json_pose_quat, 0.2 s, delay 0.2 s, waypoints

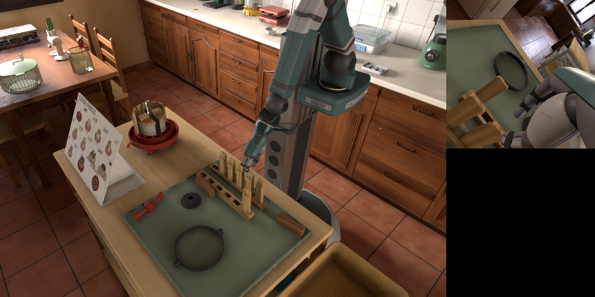R 32 -487 988, -11 -5 -99, 7 -100 4, 13, tips 15 27 124, 15 67 126, 6 44 74. Base. Camera 520 -1117 1715, -55 55 -63, 72 69 -2
{"arm": {"position": [0.032, -0.487, 0.988], "rotation": [0.022, 0.997, 0.035, -0.058], "gripper": 0.013, "thumb": [0.015, 0.027, 0.124], "index": [0.015, 0.067, 0.126], "middle": [0.006, 0.044, 0.074]}, "base": [0.000, 0.000, 0.000]}

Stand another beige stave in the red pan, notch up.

{"arm": {"position": [0.031, -0.486, 0.980], "rotation": [0.022, 0.997, 0.035, -0.059], "thumb": [0.016, 0.027, 0.124], "middle": [0.006, 0.043, 0.074]}, "base": [0.000, 0.000, 0.001]}
